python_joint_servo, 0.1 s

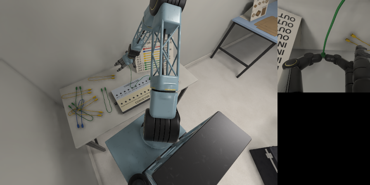R joints 42 49 22 109 5 -1 -123, 757 -259 136, 49 2 -87, 5 100 6, 6, tips 0 -17 157, 30 107 171, 0 12 160, -30 102 173. Torso joints 632. Base. Head -37 58. Camera -5 161 969, 43 -32 -85, -60 -80 0
arm.servo_j([0.739, 0.863, 0.377, 1.903, 0.080, -0.024, -2.140])
arm.gripper.move(0.006)
arm.move_thumb(0.000, -0.017, 0.157)
arm.move_index(0.030, 0.107, 0.171)
arm.move_middle(0.000, 0.012, 0.160)
arm.move_ring(-0.030, 0.102, 0.173)
torso.move(0.632)
base.move(0.000, 0.000, 0.000)
head.move(-0.646, 1.009)

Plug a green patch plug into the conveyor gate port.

arm.servo_j([0.699, 0.807, 0.291, 1.842, 0.007, 0.275, -2.187])
arm.gripper.move(0.000)
arm.move_thumb(0.000, -0.004, 0.150)
arm.move_index(0.030, 0.108, 0.170)
arm.move_middle(0.000, -0.008, 0.146)
arm.move_ring(-0.030, 0.099, 0.175)
